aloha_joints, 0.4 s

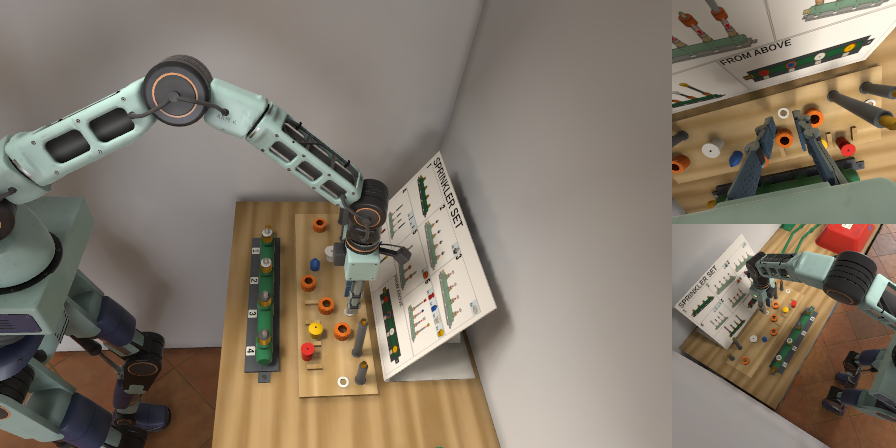R joints -16 59 -24 71 25 55 -13, 643 21 66, -1 0 -100, 1 -100 0, 33. Torso joints 413. Base. Camera 507 -563 912, 10 69 -72, 100 -6 8
[-0.273, 1.035, -0.422, 1.248, 0.444, 0.959, -0.234, 0.24, 0.413, 0.000, 0.000, 0.000]

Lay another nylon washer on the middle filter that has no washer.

[-0.272, 1.047, -0.417, 1.248, 0.447, 0.941, -0.234, 0.24, 0.413, 0.000, 0.000, 0.000]
